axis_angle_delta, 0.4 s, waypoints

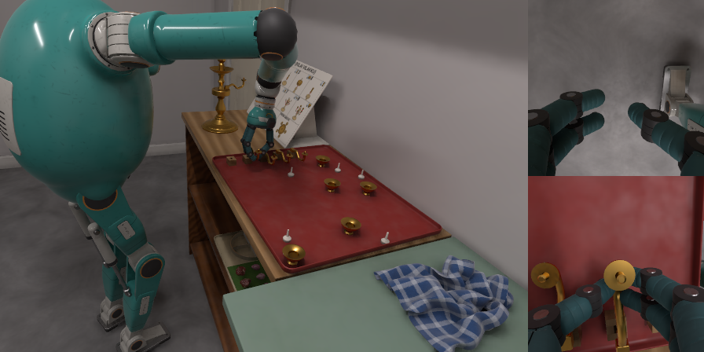R 325 -348 877, -19 -6 -98, -92 37 15, 2, tips 0 -9 145, 12 10 147, -12 10 146. L 130 330 427, 1 0 -100, 0 -100 0, 20, tips 0 19 146, 12 -18 147, -12 -18 147. Base. Camera -337 -1010 1314, 64 60 -48, 71 -70 8

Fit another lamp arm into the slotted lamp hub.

right position: 0.1 1.2 2.3; rotation: 0.00 0.00 -1.00 5.1; gripper: 0.0; thumb: 0.0 1.5 -0.7; index: 0.0 -1.4 -0.6; middle: 0.0 -1.1 -0.5
left position: 0.0 0.0 0.0; rotation: -0.67 0.73 -0.13 0.7; gripper: 2.0; thumb: 0.0 0.0 0.0; index: 0.0 0.0 0.0; middle: 0.0 0.0 0.0
base: 0.0 0.0 0.0
